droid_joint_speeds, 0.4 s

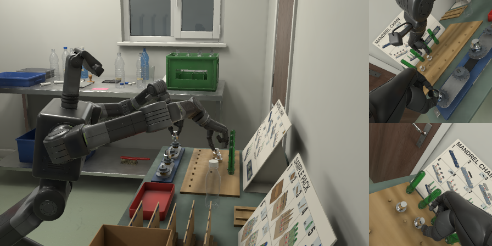R joints 118 5 -107 70 -109 61 -110, 663 51 930, 13 1 -99, 99 9 13, 24, tips 15 20 124, 15 74 126, 7 44 74, -10 40 66, -22 39 60. L joints 81 54 -46 117 78 -86 21, 487 197 955, 0 0 -100, -82 57 0, 6, tips 15 -32 124, 15 -62 125, 7 -45 63, -10 -42 56, -22 -42 51. Torso joints 178. Base. Camera 310 -1473 1475, 13 95 -27, 99 -13 1

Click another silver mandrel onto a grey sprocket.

[0.00, 0.00, 0.00, 0.00, 0.00, 0.00, 0.00, 0.76, 0.000, 0.000, 0.000, 0.000, 0.000, 0.000, 0.000, 0.000, 0.000, 0.000, 0.000, 0.000, 0.000, 0.000, 0.000, -0.05, 0.02, -0.01, 0.02, -0.03, 0.04, 0.00, 1.00, 0.000, 0.000, 0.000, 0.000, 0.000, 0.000, 0.000, 0.000, 0.000, 0.000, 0.000, 0.000, 0.000, 0.000, 0.000, 0.000, 0.000, 0.000, 0.000]
